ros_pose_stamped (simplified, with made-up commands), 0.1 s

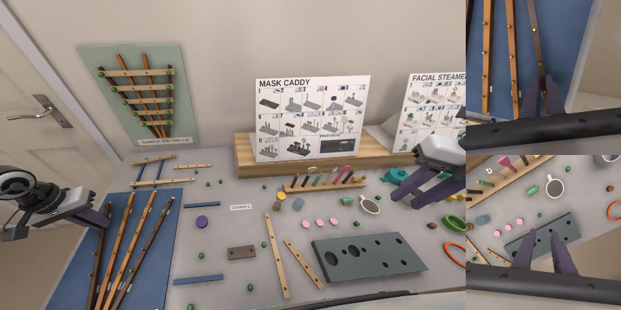R 289 -462 197, 1 0 -100, -62 -79 0, 30. L 402 388 28, 4 -13 -99, -25 96 -14, 11. Base. Head -7 45. Camera 151 -10 546, 70 -9 -71, -13 -99 0
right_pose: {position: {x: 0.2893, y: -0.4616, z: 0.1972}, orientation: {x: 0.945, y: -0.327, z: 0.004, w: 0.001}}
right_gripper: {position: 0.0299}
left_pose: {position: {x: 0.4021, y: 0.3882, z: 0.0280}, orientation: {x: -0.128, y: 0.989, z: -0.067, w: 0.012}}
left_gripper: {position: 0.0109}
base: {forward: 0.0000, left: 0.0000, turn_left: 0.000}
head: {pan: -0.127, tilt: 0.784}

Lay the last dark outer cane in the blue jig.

right_pose: {position: {x: 0.2893, y: -0.4616, z: 0.1971}, orientation: {x: 0.945, y: -0.327, z: 0.004, w: 0.001}}
left_pose: {position: {x: 0.4003, y: 0.3914, z: 0.0263}, orientation: {x: -0.126, y: 0.990, z: -0.062, w: 0.009}}
left_gripper: {position: 0.0000}
